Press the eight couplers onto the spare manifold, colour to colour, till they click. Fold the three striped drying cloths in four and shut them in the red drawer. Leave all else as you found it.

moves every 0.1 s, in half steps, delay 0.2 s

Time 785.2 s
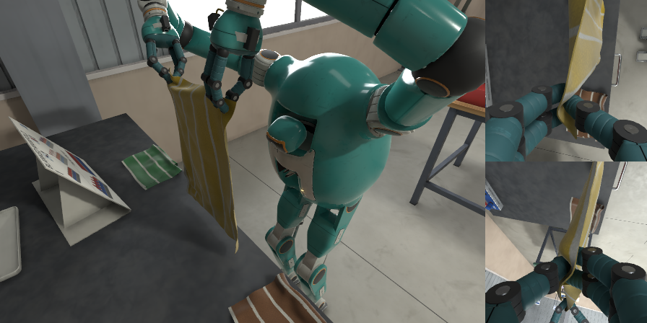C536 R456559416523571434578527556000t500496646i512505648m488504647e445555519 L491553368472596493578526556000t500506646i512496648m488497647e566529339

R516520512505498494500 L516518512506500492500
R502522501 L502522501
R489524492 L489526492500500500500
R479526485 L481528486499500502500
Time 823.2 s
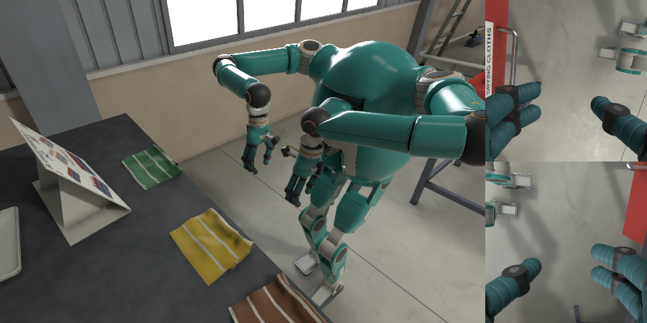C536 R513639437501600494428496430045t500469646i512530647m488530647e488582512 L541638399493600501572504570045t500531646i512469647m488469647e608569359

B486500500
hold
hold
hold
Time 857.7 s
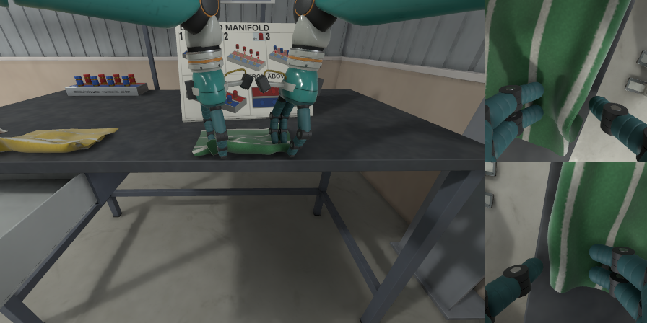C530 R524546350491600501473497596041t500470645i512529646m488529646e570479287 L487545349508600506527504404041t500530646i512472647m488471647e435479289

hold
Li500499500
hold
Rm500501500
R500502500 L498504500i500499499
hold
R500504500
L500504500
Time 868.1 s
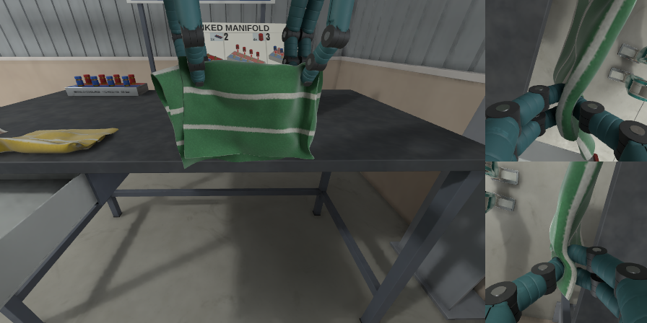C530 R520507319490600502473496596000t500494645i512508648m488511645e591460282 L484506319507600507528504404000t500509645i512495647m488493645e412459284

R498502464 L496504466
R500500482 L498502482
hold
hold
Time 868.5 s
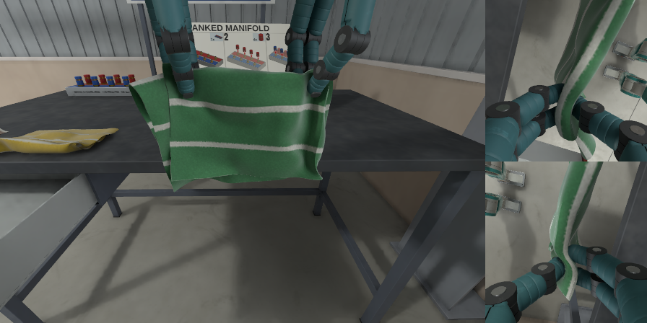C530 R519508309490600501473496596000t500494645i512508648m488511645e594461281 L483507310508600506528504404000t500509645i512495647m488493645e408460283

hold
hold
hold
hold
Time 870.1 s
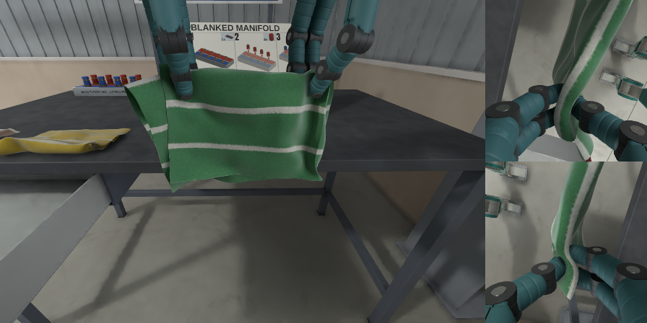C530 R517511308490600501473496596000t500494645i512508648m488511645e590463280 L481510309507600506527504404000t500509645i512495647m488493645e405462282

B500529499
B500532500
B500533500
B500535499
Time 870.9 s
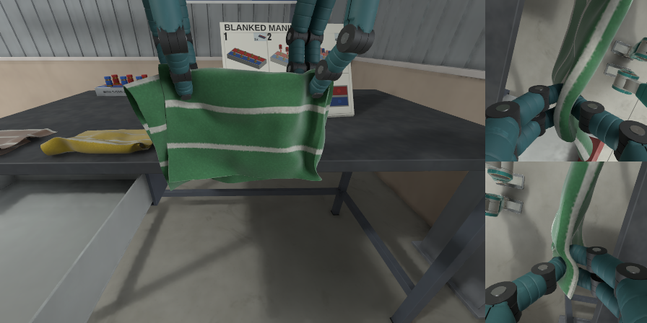C530 R512507308490600501473496596000t500494645i512508648m488511645e585460281 L476507309507600506528504404000t500509645i512495647m488493645e400459282

B500540500
B500540500
B500540499
B500539499
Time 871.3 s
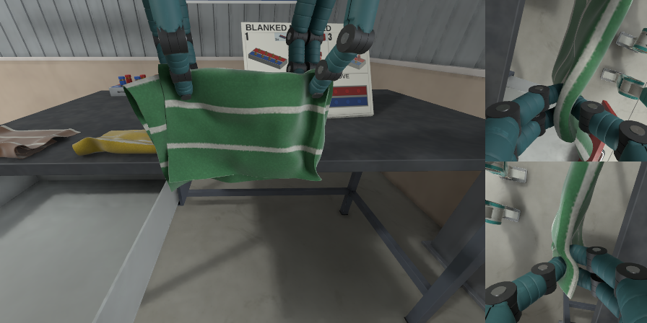C530 R512509309490600501472496596000t500494645i512508648m488511645e584462281 L476509309507600506528504404000t500509645i512495647m488493645e399461283

B500539499
B500538499
B500538499
B500537500
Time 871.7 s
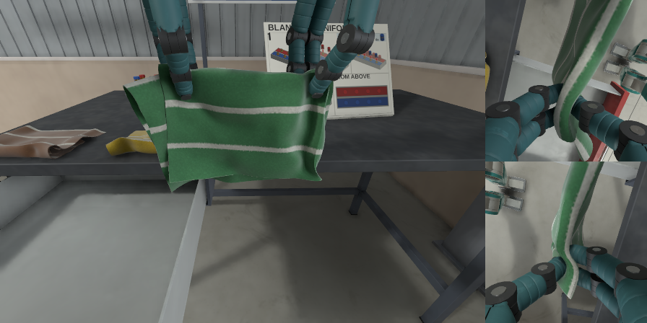C531 R518510311490600501472496596000t500494645i512508648m488511645e591463284 L482509311507600506529504404000t500509645i512495647m488493645e406462284

B500536500
B500534499
B500533499
B500531500
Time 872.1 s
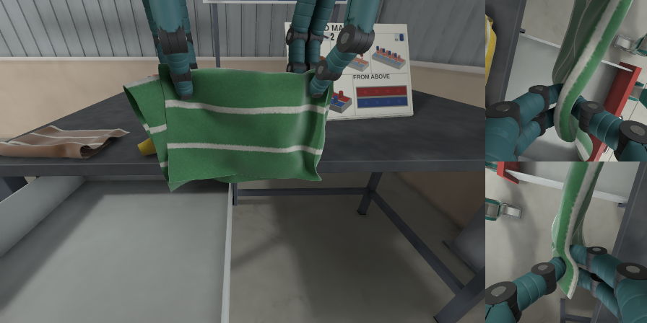C530 R516509309490600501472496596000t500494645i512508648m488511645e589461282 L480508310508600506528504404000t500509645i512495647m488493645e403460283

B500529500
B500527499
B500524499
B500522500
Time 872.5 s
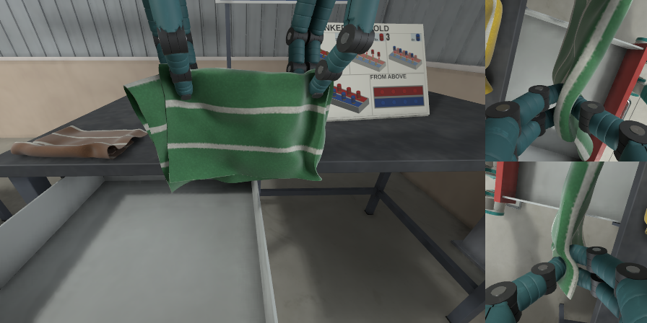C529 R515506307490600501473496596000t500494645i512508648m488511645e588459279 L479505308508600506527504404000t500509645i512495647m488493645e403458282

B500519500
B500517500
B500514499
B500512499
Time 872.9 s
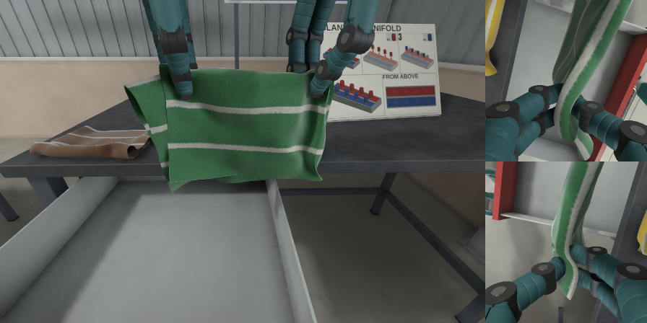C531 R515510310490600501472496596000t500494645i512508648m488511645e589463283 L479509310508600506529504404000t500509645i512495647m488493645e404462283

B500509500
B500505500
B500502500
hold
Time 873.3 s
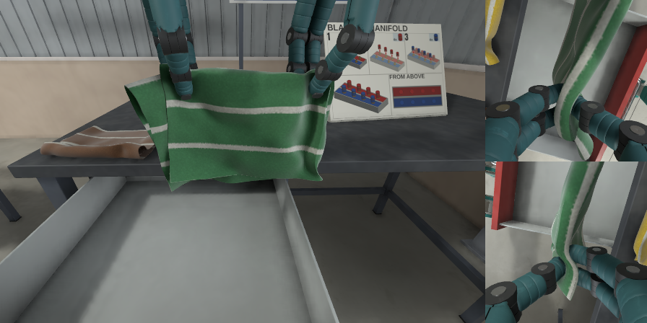C530 R519508309490600501472496596000t500494645i512508648m488511645e594461282 L483507310508600506528504404000t500509645i512495647m488493645e409460283

hold
hold
hold
hold
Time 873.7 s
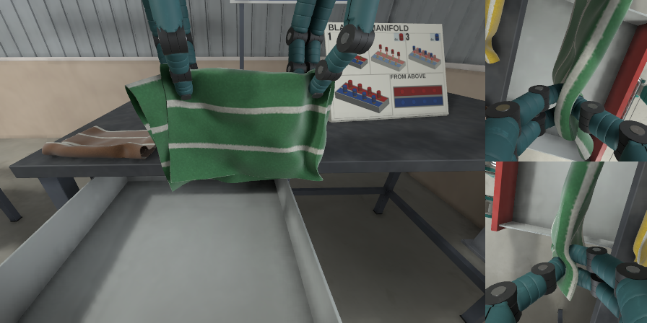C530 R518507309490600501472496596000t500494645i512508648m488511645e592460282 L482506310507600506528504404000t500509645i512495647m488493645e407459283

hold
hold
hold
E500512
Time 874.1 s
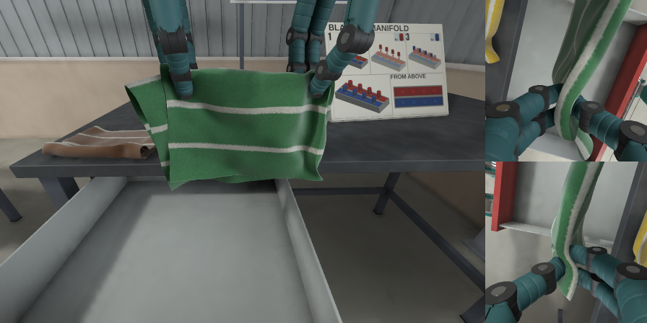C530 R518507309490600501472496596000t500494645i512508648m488511645e592460282 L482506310507600506528504404000t500509645i512495647m488493645e407459283

E500532
E500548
E500547
hold
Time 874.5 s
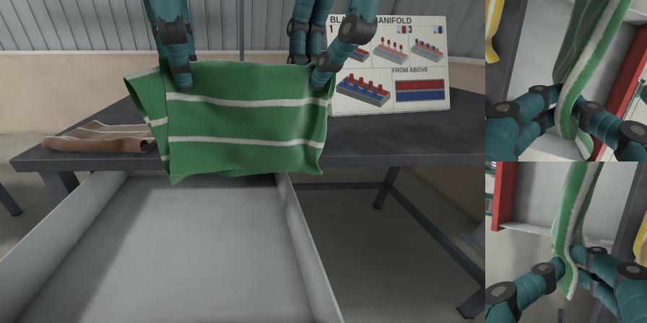C531 R518507310490600501472496596000t500494645i512508648m488511645e592459282 L482506310508600506528504404000t500509645i512495647m488493645e407458284

hold
hold
hold
hold
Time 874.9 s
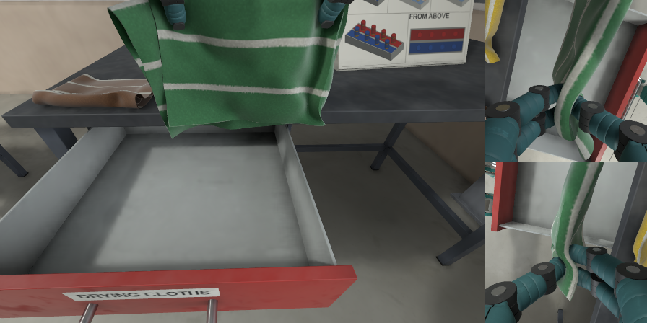C542 R520505309490600501472496596000t500494645i512508648m488511645e594458282 L484505309507600506528504404000t500509645i512495647m488493645e409457282

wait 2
R498508494498500500500 L498506492498500500500
R494516486496498500500 L494516484496498500500
R490524476494498500500 L490526476494498500500
R488530472494498500500 L488530468494498500500
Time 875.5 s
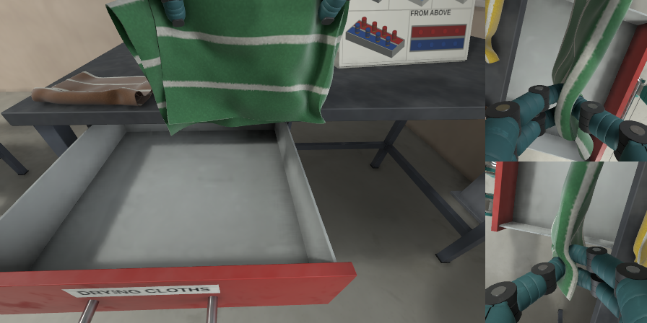C542 R519506308490600500472497596000t500494645i512508648m488511645e594459282 L484505308508600505529503404000t500509645i512495647m488493645e408458282

R488534470492498500500 L486532464492498500500
R488534468492498500500 L486534464492498502500
R488534468492498500500 L486534466492498502500
R488536468492498500500 L488534466492498500500
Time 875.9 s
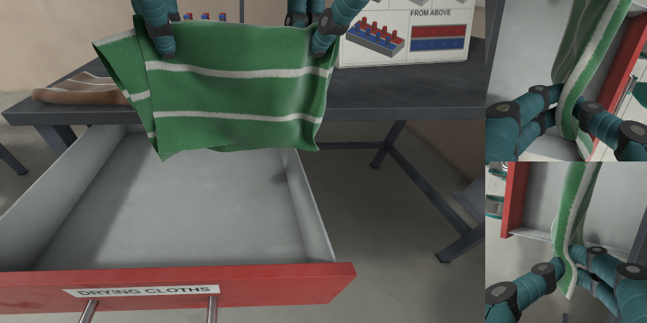C542 R517513302490599495470502595000t500494645i512508648m488511645e593463282 L481512301507600500530498405000t500509645i512495647m488493645e405462280

R488534470492498500500 L488534466490496500500
R490536470492496500500 L488536466490496500500
R492538472492498500500 L492538468492498500500
R494540474490500500500 L494540470492500500500
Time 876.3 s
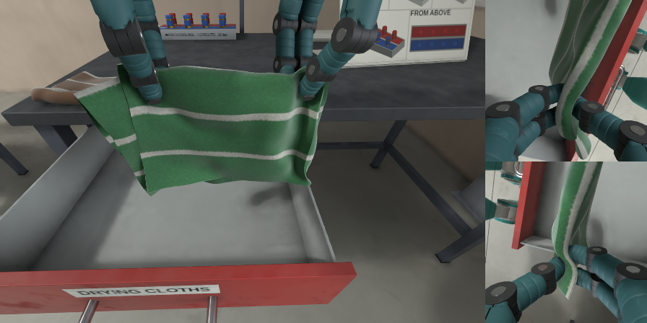C542 R514520295490599489469508595000t500494645i512508648m488510645e592468283 L478520294507600494532492406000t500509645i512495647m488493645e401466279

R498542474490500500500 L498540474492500500500
R500544474492500500500 L498542476492500500500
R500544476492500500500 L500544476492500500500
R500542478492500500500 L500542476492500500500
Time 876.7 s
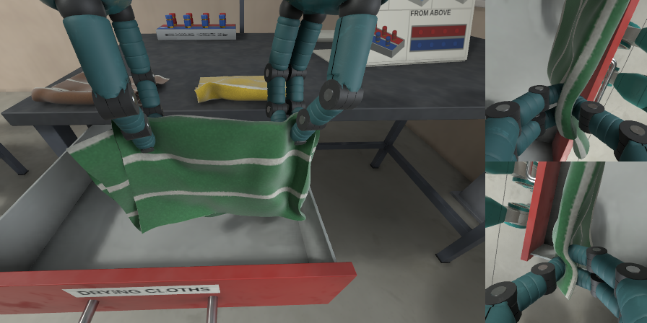C542 R513529289491598482468514594000t500494645i512508648m488510645e592474282 L477528288507599488533486407000t500509645i512495647m488493645e400472278

R500534482494500500500m500480491 L500534480492500500500
R500524486496500500500 L500524486
R500512492 L500512492498500500500
hold
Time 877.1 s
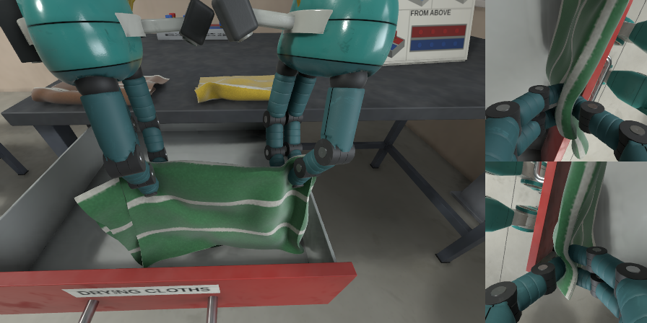C542 R513537284491597477468519593000t500494645i512508648m488510645e592479281 L477537283507598482533481407000t500509645i512495647m488493645e400477277

hold
hold
hold
hold
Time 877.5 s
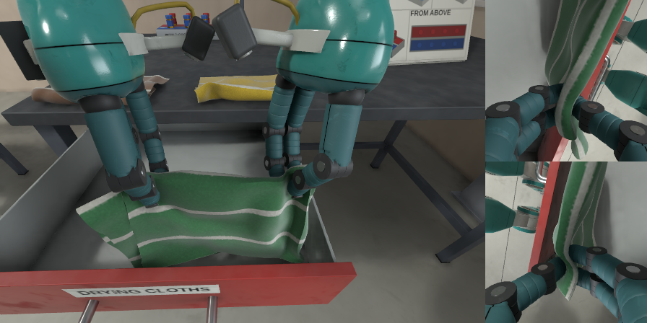C542 R513538283491597477468519593000t500493645i512508648m488510645e592480281 L477538282507598482533481408000t500509645i512495647m488493645e400477277

hold
R502500500
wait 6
R500506506502500500500 L500508506502500500500
R500514512504500500500 L500516512504500500500
R500522520508500500500 L500524520508500500500
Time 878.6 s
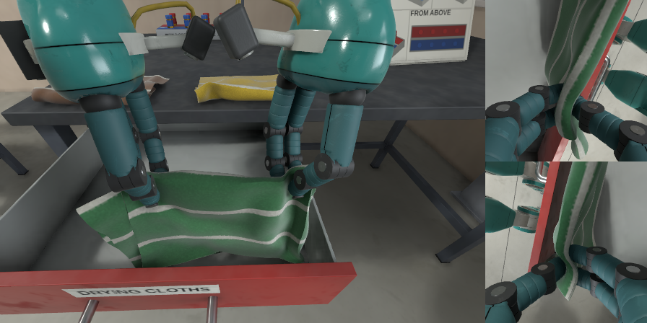C542 R513539284491597477468519593000t500493645i512508648m488510645e592480281 L477538282507598482533481407000t500509645i512495647m488493645e400477277

R500528526510500500500 L498528526512500502500
R500530528510500500500 L498530528512500502500
R500530528512500500500 L500530528512500500500
R500528530512500500500 L500528530512500500500
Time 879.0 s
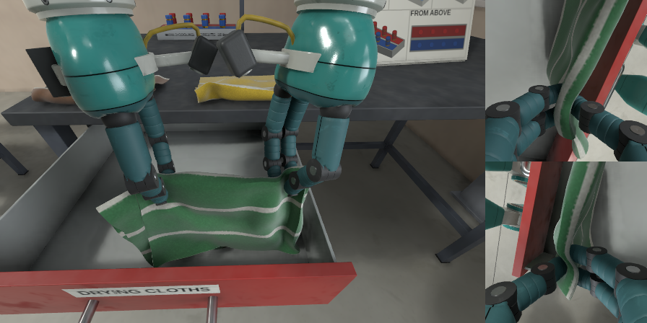C542 R513544288491598482468514594000t500493645i512508648m488510645e591482281 L477543287506599489533487406000t500509645i512495647m488493645e401480277

R500526532512500500500 L500528530512500500500
R502526532512500500500e496502502 L502528530510500500500
R502528532512500500500 L500528532510500500500
R500526532512500500500 L500526532512500500500
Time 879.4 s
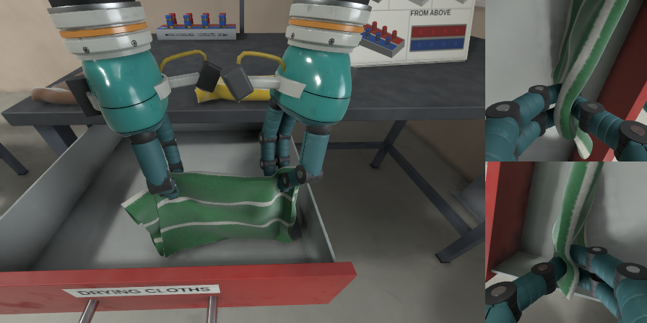C542 R513550295491599491468505594000t500493645i512508648m488510645e590484281 L477549294507600497533495406000t500509645i512495647m488493645e402482277

R500526530510500500500 L500526532512500498500
R500528530510500500500 L500526530512500498500
R500528532512500500500 L500528532512500500500
R500526532512500500500 L500528530512500500500
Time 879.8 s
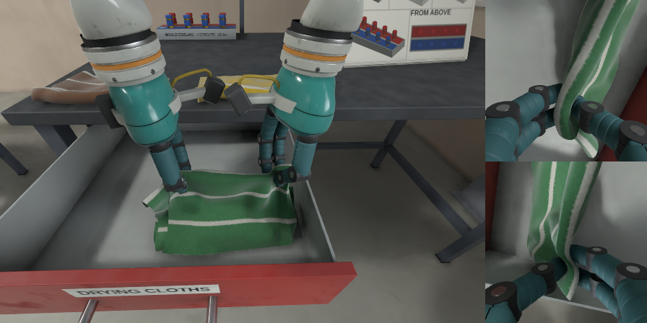C542 R514556302491600499468498595000t500494645i512508648m488510646e589486281 L477555301507600505533502406000t500509645i512495647m488493645e403485276

R500528532512500500500 L500528530510500500500
R500528530512500500500 L500528530510500500500
R500528530510500500500 L500528532512500500500
R500528532510502500500 L500528532512500500500
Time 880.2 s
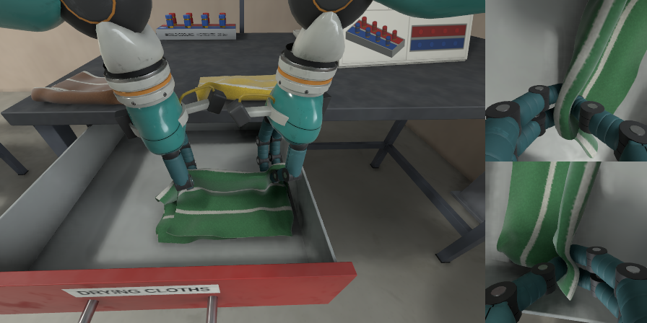C542 R513562309491599507467490594000t500494645i512508648m488510646e587488281 L477561308507599513532510406000t500509645i512495647m488493645e404488276

R500528532512502500500 L500528530512500500500
R500526530514500500500 L500528530512500500500
R500526530514500500500 L500526530512500500500
R500522524510500500500 L500522524512500500500
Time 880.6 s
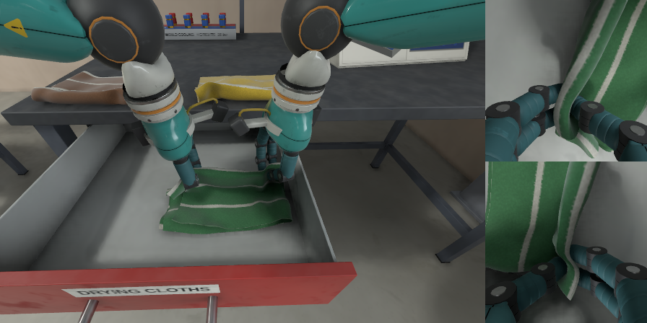C542 R513568316491598515468483593000t500494645i512508648m488510646e585491280 L477567315507598521532518407000t500509645i512495647m488493645e406491276

R500516516508500500500 L500516518508498500500
R500508508
L500502502502500500500
hold
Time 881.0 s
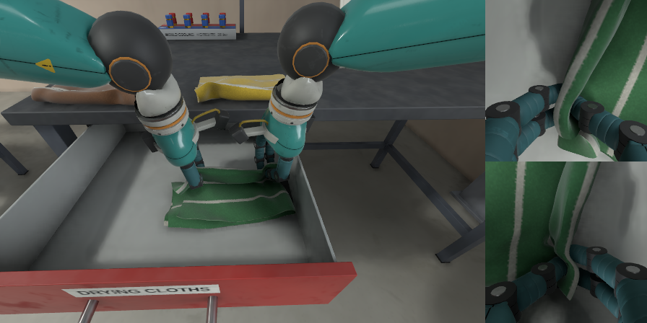C542 R513572321491597522468476592000t500494645i512508648m488510646e584494280 L477571320506596528533524409000t500509645i512495647m488493645e408493276

L500502500
hold
hold
hold
Rt500528482m500481490 L500498500t500471482
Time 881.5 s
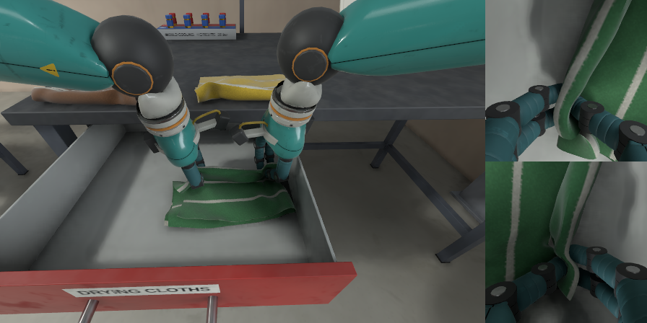C542 R513572321491597522468476592000t500494645i512508648m488510646e584494280 L477572320506596528533525409000t500509645i512495647m488493645e408493276

R500498502t500518489i500484491m500488494 Lt500481489i500514492m500511494
R500496502t500497497i500503497m500504499 L500496500t500502497i500495497m500494499
R500496500t500481500i500516499m500514501 L500496500t500516500i500481499m500483501
Rt500478501i500519500m500516502 Lt500519501i500478500m500481502
Rt500480502m500514502 Lt500518502m500484502
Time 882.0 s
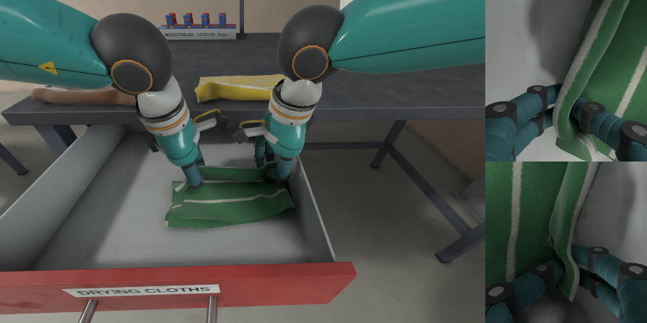C542 R513572321491597522468476592006t500490644i512511645m488514645e584493280 L477571320506596528533525409005t500512644i512490645m488488645e407493276

Rt500492500i500507500m500506500 Lt500508501i500492501m500493501
Rm500502500 Lt500502500
Rt500501500
Lt500499500
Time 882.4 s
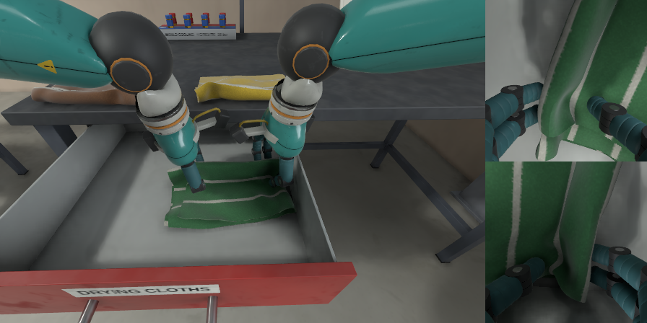C542 R513571321491597523468476592037t500472645i512526646m488526647e584493280 L477571320506596528533525409037t500528646i512473647m488473647e407493276

R500498500 L500498500
R500492498502500502500 L500492498502500498500
R502484496504500502500 L500484496504500498500
R502474492506500500500 L500474492506500500500
R500466490508500500500e512478502 L500468490508500500500
R500464488508500500500 L498464488506500500500
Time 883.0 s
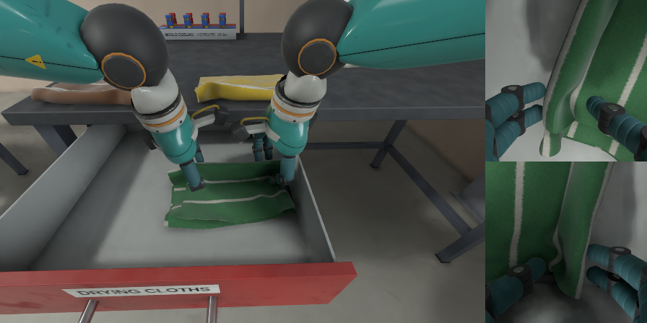C542 R514568320490596525468473591036t500473645i512526646m488526647e587492280 L477567319507595531533527409036t500527646i512474647m488473647e406492276

R500466486 L500464486504500500500
R502466488 L500466488
R502462490 L502464492500500500500
R500462492498500500500 L502462492496500500500
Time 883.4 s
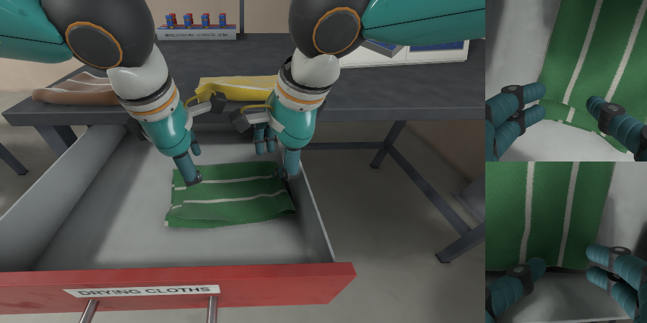C542 R514561318490595529468470590036t500473645i512526646m488526647e589488280 L477560316507594534533530411036t500527646i512474647m488473647e403488275

R500464492496500500500 L500462492
R502464492494500500500 L500462494496500500500
R502464492 L502464494496500500500
R500470494496500500500 L502470494496500500500
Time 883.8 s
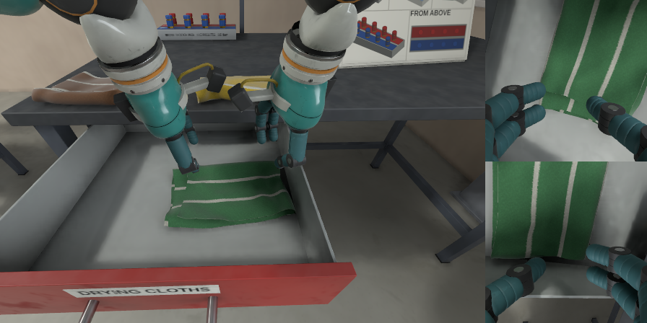C542 R514552316490596526468472591036t500473645i512526646m488526647e591484281 L477552315507594532533528410036t500527646i512474647m488473647e402484276

R500478496 L500480496496500500500
L500490498
hold
R500500500
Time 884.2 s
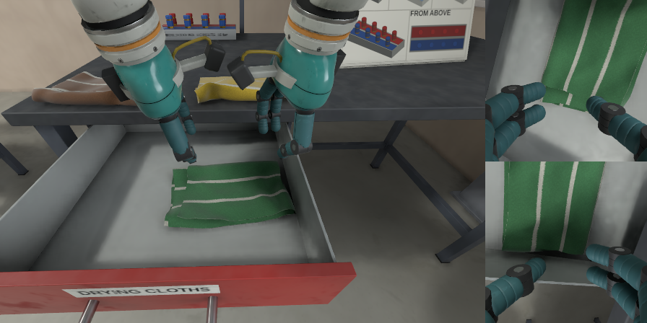C542 R514548315490596525468473591036t500473645i512526646m488526647e591481281 L478547314508595530533526409036t500527646i512474647m488473647e402481277

hold
R500498500t500497500i500503500m500503500 L500498500t500503500i500497500m500498500
R502488504496500500500 L502488504498500500500
R504474510494500500500 L504474510494500500500i500498500
R506458518492500498500 L506458518490500500500
R508448522488498498500e496462510 L508448522488502502500m500499500
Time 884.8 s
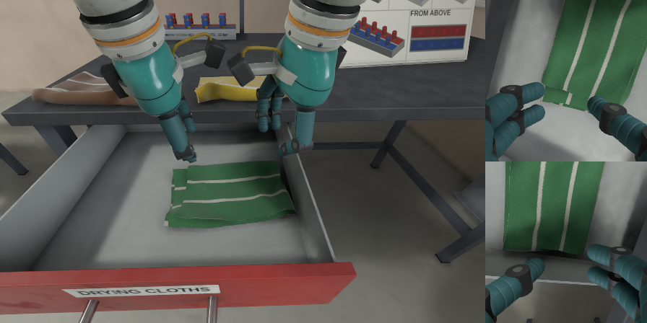C542 R514546315490597523468475591041t500470645i512528646m488529647e591479282 L478545314508595529533525409040t500530646i512471647m488472647e402479278

R508448530486500500500e492462510 L510448530488502502500
R510456538486500500500 L510456538486502500500
R510464546486502500500 L510464548486502500500
R510474550486504500500 L510474554486504500500
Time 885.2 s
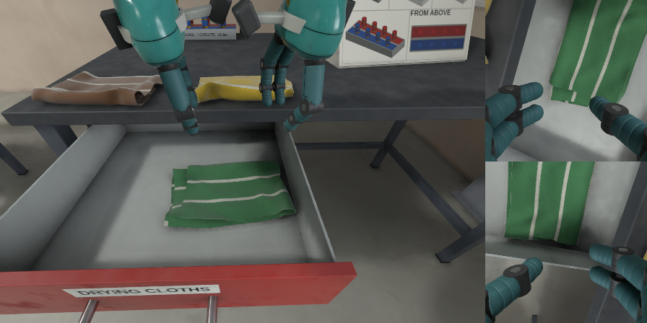C542 R516535321491599514468483593042t500470645i512529646m488529647e590472284 L480535320507598520532517407042t500530646i512471647m488471647e407473281

R510480556486504500500 L512480560486504500500
R512482560486502500500 L510482562488504500500
R510490558490502500500 L510490562492502500500
R508496558496502500500 L508496562496502500500
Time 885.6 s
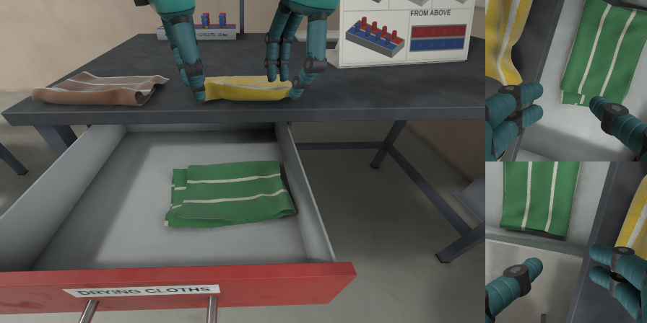C542 R518530332491600504470494595042t500470645i512529646m488529647e583470286 L482529331507599509530507405042t500530646i512471647m488471647e417470285

R508502560500502500500 L508504562
R508506558500502500500 L508506562502502500500
R508508546500502500500 L506508550
R506504534502502500500 L504506536
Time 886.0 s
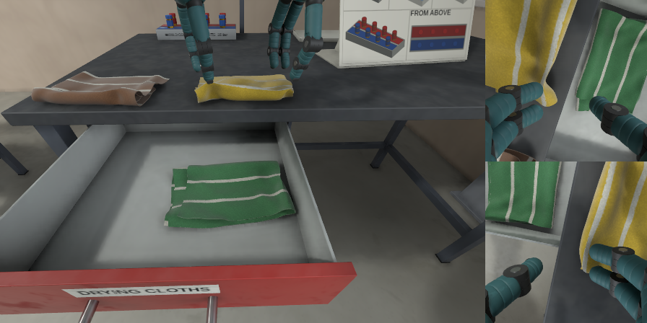C542 R520529345491600500471497596042t500470645i512529646m488529647e573470288 L484528345508600505528503404042t500530646i512471647m488471647e429470288

R502500518 L502502518
R500500506
hold
L500500500500500500500
